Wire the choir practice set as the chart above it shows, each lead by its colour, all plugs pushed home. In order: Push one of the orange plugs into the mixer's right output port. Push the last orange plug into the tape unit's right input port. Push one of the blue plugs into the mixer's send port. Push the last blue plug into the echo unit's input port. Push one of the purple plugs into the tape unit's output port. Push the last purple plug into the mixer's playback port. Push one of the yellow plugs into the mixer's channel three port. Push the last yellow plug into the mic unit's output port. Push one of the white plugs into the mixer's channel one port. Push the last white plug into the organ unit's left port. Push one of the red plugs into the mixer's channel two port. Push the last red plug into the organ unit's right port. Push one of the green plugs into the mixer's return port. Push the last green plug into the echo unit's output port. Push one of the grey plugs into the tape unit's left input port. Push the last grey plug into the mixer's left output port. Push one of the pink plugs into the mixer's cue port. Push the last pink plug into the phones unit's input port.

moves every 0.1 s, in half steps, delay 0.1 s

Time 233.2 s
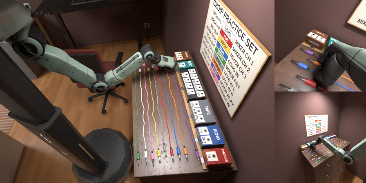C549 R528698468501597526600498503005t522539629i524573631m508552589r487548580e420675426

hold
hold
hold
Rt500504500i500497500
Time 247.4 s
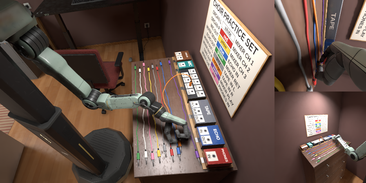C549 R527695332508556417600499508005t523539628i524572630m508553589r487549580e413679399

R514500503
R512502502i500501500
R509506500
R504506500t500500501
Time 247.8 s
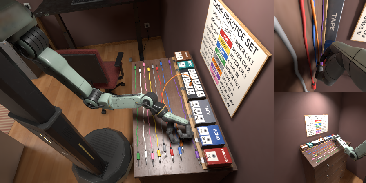C549 R530695332508556417600499508005t522539628i524573630m508552589r487549580e415678398

R500506500
hold
hold
R500504500
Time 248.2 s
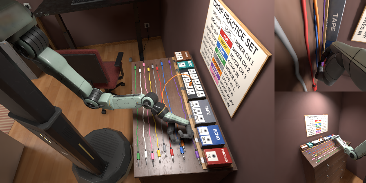C549 R531696332508556417600498509005t521539629i524574630m508552589r487549580e415677398

hold
hold
R500506500
R500508500t502500500
hold
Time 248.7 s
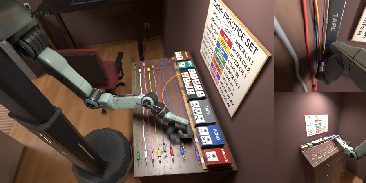C549 R531696333508556417600498509005t521539629i524574630m508552589r487549580e415677398

R499508497
Rt503500501
hold
Rt504500501
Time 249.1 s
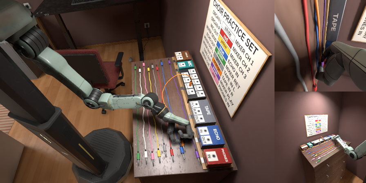C549 R531696333508556417600498509005t521539628i524574630m508552589r487549580e415677398

Rt503501501i500499500
Rt502504500i501495500
Rt501504500i500495500
Rt501499500i500495500
Rt502499500i500499500
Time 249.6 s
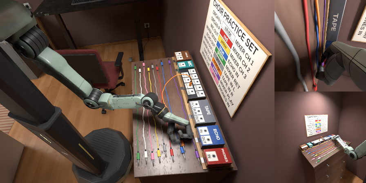C549 R531696333508556417600498509001t520541628i524570631m508552589r487549580e415677398

Rt503507497i502493496m500500498r500500498
Rt504516493i503486492m500500496r500500496
Rt504521490i503482489
Ri503482489m500500496r500500496
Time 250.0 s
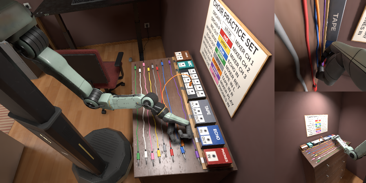C549 R531696332508556417600498509000t521541628i526568630m508552586r487549577e415677398

Rt504521490m500500496r500500497
Ri503481488m500500496r500500497
Rt505521489m500500496r500501497
Ri504480488m500500496r500501497
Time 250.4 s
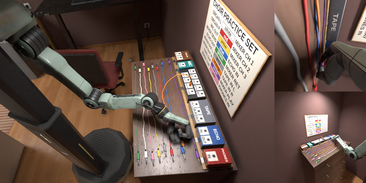C549 R531696333508556417600498509000t520542628i524568631m508553581r487549573e415677398

R500504500
R500496500t505521489m500501497r500501497
R500486500
R501462498503500499500t504520489m500501498r500501498
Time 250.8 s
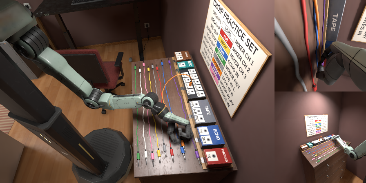C549 R531696333508556417600499509000t520542629i525568631m508553577r487550569e415677398

R504440500507500499500t504516492i503484491m500501498r500501498
R513426505517500498500t503512495i502488494m500501498r500501498
R525422508528502499500
R531434509534502500500t503514493i503487492m500500501
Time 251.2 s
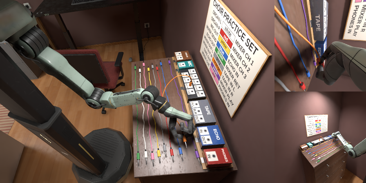C549 R533683334509563423600496508000t521542629i525568632m508555575r487552567e419675397

R533448510535502498500t503516491i502485490
R529460513537502499500t503516492i501485491
R529462517537500499500
R529462517537500499500t503518490i501483489r500500501
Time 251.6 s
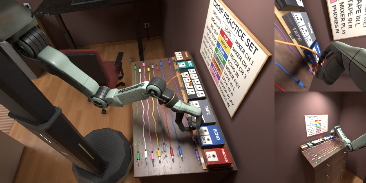C549 R540673337508582443600494506000t521542629i528568632m508554576r487552567e432666390

R528462519538500502500t504520489i500481487
R528460524537498503500t505522487i501479485
R529462526537498503500i504479486
R526464527537498503500
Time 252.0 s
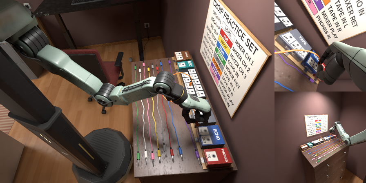C549 R546665343507594467600494505000t521542630i524568631m508554576r487552567e442655384

R525464531538498502500
R524468533538498502500
R522474532535498502500
R519480533535498502500
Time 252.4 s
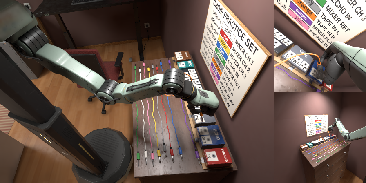C549 R552658352505600495600495505000t521542630i524568631m508554576r487552567e449644379

R516486533537498503500
R516494531537500503500
R512502529537500503500
R508512527537502503500
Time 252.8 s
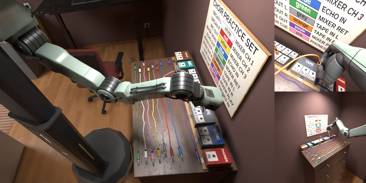C549 R556655360501598522600498505000t521542630i524568631m508554576r487552567e452635375

R507520526537502503500
R505534525535502502500
R503548524533502501500
R500558518526502502500
